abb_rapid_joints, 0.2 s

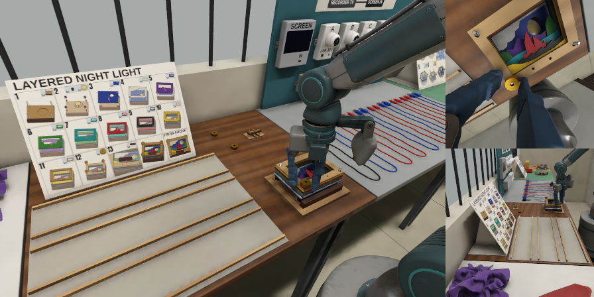R joints -17 -2 136 -7 53 -128, 318 65 84, -9 -12 -99, -50 -85 15, 33. Torso joints 30. Base. Camera -65 399 503, 78 -21 -59, -22 -97 5
MoveAbsJ [-17.1,-2.0,136.1,-6.5,52.8,-128.0], vmax, fine, tool0;
g_MoveTo 33.2;
Set_torso [29.6];
Set_base [0.0,0.0,0.0];

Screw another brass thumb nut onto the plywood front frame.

MoveAbsJ [-19.0,-3.1,137.3,-10.3,49.7,-153.9], vmax, fine, tool0;
Set_base [-0.2,-0.1,0.0];
